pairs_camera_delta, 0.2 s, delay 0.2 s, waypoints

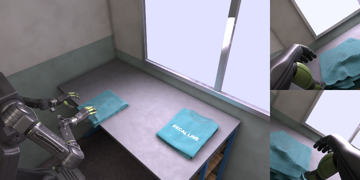R -311 171 1411, 42 23 88, 48 -88 0, 69, tips 15 5 125, 21 89 126, 4 88 125, -13 89 122, -27 89 109. L -451 93 1544, 63 38 68, -53 85 2, 69, tips 15 -5 125, 21 -89 126, 4 -89 126, -13 -89 122, -27 -88 109. Base. Camera 1061, -7 -80 -60

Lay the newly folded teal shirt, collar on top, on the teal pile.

R: position x=-15 y=+18 z=-10 rotation rx=+4.5 ry=+3.5 rz=-3.6 grip=+4 thumb thumb_x=+0 thumb_y=-1 thumb_z=+0 index index_x=+0 index_y=+1 index_z=+0 middle middle_x=+0 middle_y=+3 middle_z=+0 ring ring_x=+0 ring_y=+2 ring_z=+0 little little_x=+0 little_y=+4 little_z=-1 | L: position x=-15 y=+18 z=-10 rotation rx=+4.4 ry=+2.3 rz=-4.5 grip=+3 thumb thumb_x=+0 thumb_y=+1 thumb_z=+0 index index_x=+0 index_y=-1 index_z=+0 middle middle_x=+0 middle_y=-2 middle_z=+0 ring ring_x=+0 ring_y=-1 ring_z=+0 little little_x=-1 little_y=-5 little_z=-2
